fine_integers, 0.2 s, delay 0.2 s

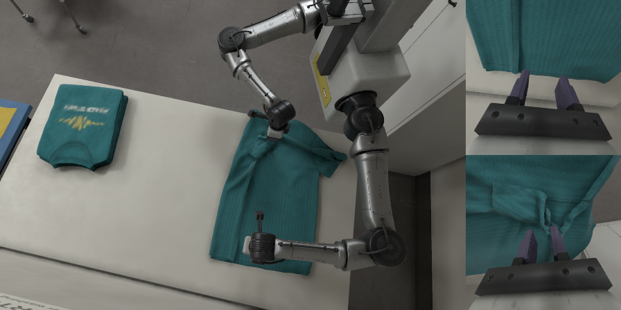R 277 140 87, 0 0 -100, -34 -94 1, 27. L 416 559 108, 0 0 -100, -94 34 0, 48. Base. Camera 534 575 1138, -8 -33 -94, -99 14 3
27656,13992,8697,30889,-5470,-54,2677,41644,55927,10838,18028,-25710,10,4770,0,0,0

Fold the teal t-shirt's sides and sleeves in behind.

28299,14482,5476,30956,-5482,31,2677,41643,55922,10839,18028,-25709,11,4770,0,0,0
